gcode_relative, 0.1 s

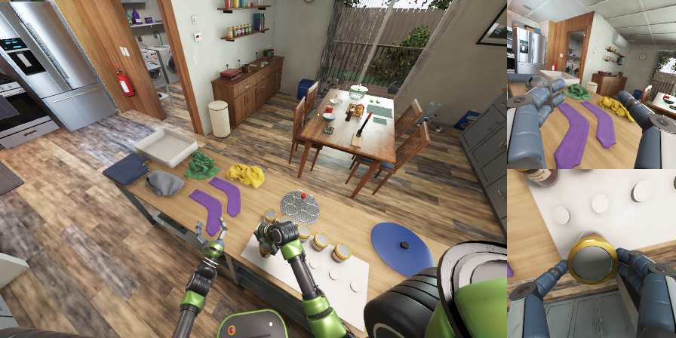R 408 -102 1015, -1 -1 -100, -71 -70 1, 65, tips 0 -40 145, 12 42 147, -12 42 147. L 499 145 1113, 98 15 17, 13 -99 11, 76, tips 0 47 145, 12 -46 147, -12 -47 147. Base. Camera 113 -9 1834, 70 -8 -71, -11 -99 0

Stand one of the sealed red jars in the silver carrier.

T1 G91 G1 X-1.5 Y-24.4 Z2.0 A0.0 B0.0 C0.0 S49.9
